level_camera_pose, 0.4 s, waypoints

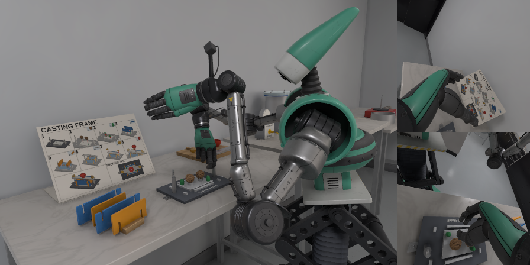R 26 353 1061, -4 98 20, 23 21 -95, 20, tips 15 30 124, 24 66 125, 7 66 125, -10 40 66, -21 39 59. L -98 81 844, -43 23 87, 87 -14 47, 96, tips 15 12 123, 21 -106 124, 4 -106 125, -13 -107 122, -28 -104 102. Base. Camera 455, -1 21 98, 100 4 0
R507588515496598520523521405020t500500500i500500500m500500500r500500500l500500500 L475520461457523587587486547096t500500500i500500500m500500500r500500500l500500500 B500500500

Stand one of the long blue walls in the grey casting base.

R506584515496598520523521405022t500499500
